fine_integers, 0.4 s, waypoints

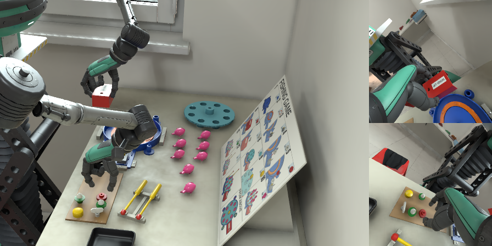R 300 -157 828, 1 1 -100, -99 12 -1, 20, tips 15 22 125, 15 72 125, 6 44 74, -10 40 66, -22 39 60. L 208 167 915, 0 -1 -100, 100 5 0, 47, tips 15 -16 124, 23 -77 125, 6 -77 125, -10 -43 56, -22 -42 51. Base. Camera 597 -1025 1549, -9 86 -51, 99 14 5
30036,-15748,82786,-20733,23490,8,2033,1466,2243,12491,1505,7161,12530,638,4391,7389,-1026,3994,6584,-2181,3901,5970,20818,16724,91488,21610,22713,-153,4657,1539,-1570,12419,2333,-7731,12512,593,-7723,12531,-989,-4277,5615,-2193,-4198,5084,0,0,0

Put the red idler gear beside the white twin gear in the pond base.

30129,-15803,80482,-20631,23583,10,964,1473,3033,12425,1514,6473,12537,630,4420,7361,-1032,3990,6573,-2155,3899,5983,20825,16747,91485,21609,22713,-156,3158,1539,-3770,12019,2241,-6636,12322,546,-6708,12321,-1000,-4300,5612,-2159,-4200,5072,-8,-2,1
